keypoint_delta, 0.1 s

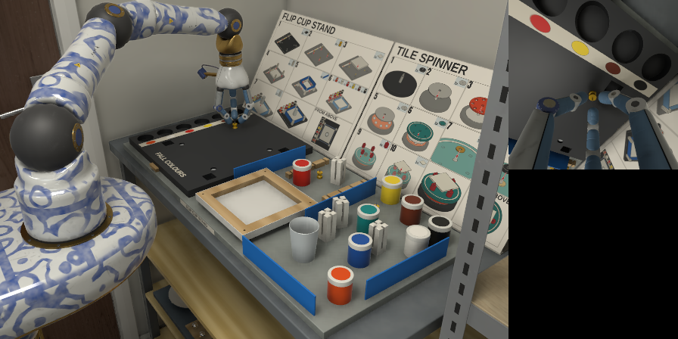R -68 578 1315, 2 100 -3, 82 0 57, 21, tips 0 -19 147, 16 9 146, -16 9 147. Base. Camera 644, -1 49 87, 100 3 0

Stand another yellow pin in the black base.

R515468486501501500501501501t500500500i500500500m500500500 B500500500
